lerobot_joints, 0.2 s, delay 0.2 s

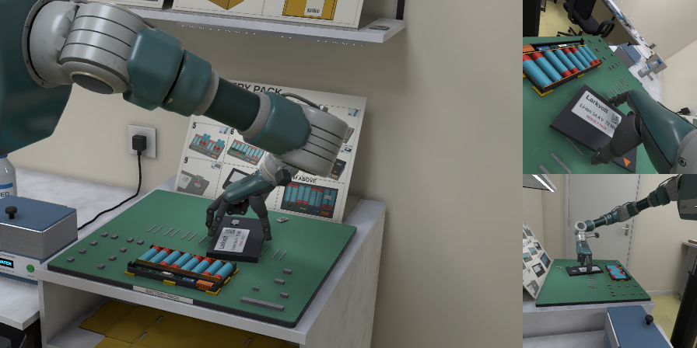R joints 53 46 -74 71 110 -68 -96, 512 -185 35, 4 4 -100, -27 96 3, 96, tips 15 -12 123, 23 104 125, 6 106 125, -10 40 66, -21 39 60. Torso joints 834. Base. Camera -780 -726 677, 88 34 -34, 37 -93 4
{"j1.pos": 52.9, "j2.pos": 45.9, "j3.pos": -73.7, "j4.pos": 71.2, "j5.pos": 110.2, "j6.pos": -67.5, "j7.pos": -96.2, "grip.pos": 100, "thumb_x.pos": 15.2, "thumb_y.pos": -11.9, "thumb_z.pos": 122.8, "index_x.pos": 23.3, "index_y.pos": 104.2, "index_z.pos": 124.8, "middle_x.pos": 6.4, "middle_y.pos": 106.0, "middle_z.pos": 125.2, "ring_x.pos": -10.1, "ring_y.pos": 40.2, "ring_z.pos": 65.8, "little_x.pos": -21.2, "little_y.pos": 38.9, "little_z.pos": 59.6, "t1.pos": 834.0, "forward.pos": 0.0, "left.pos": 0.0, "turn_left.pos": 0.0}

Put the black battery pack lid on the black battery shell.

{"j1.pos": 52.1, "j2.pos": 45.1, "j3.pos": -73.5, "j4.pos": 69.4, "j5.pos": 110.1, "j6.pos": -67.3, "j7.pos": -97.6, "grip.pos": 100, "thumb_x.pos": 15.1, "thumb_y.pos": -12.0, "thumb_z.pos": 122.8, "index_x.pos": 24.3, "index_y.pos": 106.3, "index_z.pos": 124.4, "middle_x.pos": 6.4, "middle_y.pos": 105.3, "middle_z.pos": 125.6, "ring_x.pos": -10.2, "ring_y.pos": 40.2, "ring_z.pos": 65.3, "little_x.pos": -20.6, "little_y.pos": 39.0, "little_z.pos": 59.9, "t1.pos": 834.0, "forward.pos": -0.1, "left.pos": -0.1, "turn_left.pos": 0.0}
